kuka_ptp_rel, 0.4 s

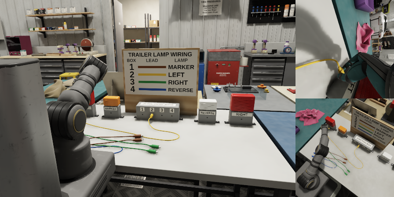R joints 3 61 45 72 139 -28 123, 603 269 39, 48 -19 -85, 3 98 -21, 4, tips 13 28 105, 13 51 105, 6 37 55. Torso joints 514. Base. Camera -447 -358 463, 94 20 -29, 21 -98 -3

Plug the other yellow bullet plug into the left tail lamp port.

PTP_REL {A1 -0.35, A2 1.32, A3 0.50, A4 -2.44, A5 0.21, A6 -1.35, A7 -1.25}
GRIP(0.0)
SET_index({index_x -0.7, index_y -0.4, index_z 0.6})
